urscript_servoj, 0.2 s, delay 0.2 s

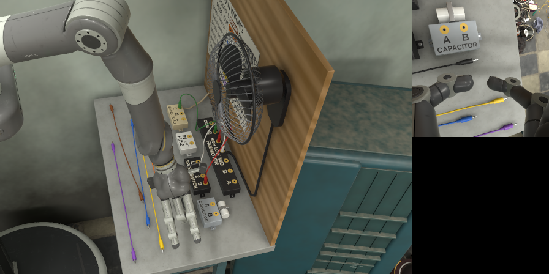R joints 36 59 13 115 57 -28 32, 529 -259 75, 25 -30 -92, -33 -92 21, 20, tips 0 -23 157, 30 125 157, 0 20 160, -30 125 157. Torso joints 958. Base. Camera 222 -960 1211, 30 61 -73, 93 -37 7
servoj([0.6311, 1.0330, 0.2259, 2.0054, 0.9934, -0.4817, 0.5561])
rq_move(222)
set_thumb([0.000, -0.023, 0.157])
set_index([0.030, 0.125, 0.157])
set_middle([0.000, 0.020, 0.160])
set_ring([-0.030, 0.125, 0.157])
set_torso([0.958])
set_base([0.000, 0.000, 0.0000])

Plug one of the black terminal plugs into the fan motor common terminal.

servoj([0.8763, 1.1428, 0.3470, 1.9974, 0.5692, -0.5065, 0.5301])
set_thumb([0.000, -0.023, 0.158])
set_index([0.030, 0.124, 0.157])
set_base([0.000, 0.000, 0.0003])
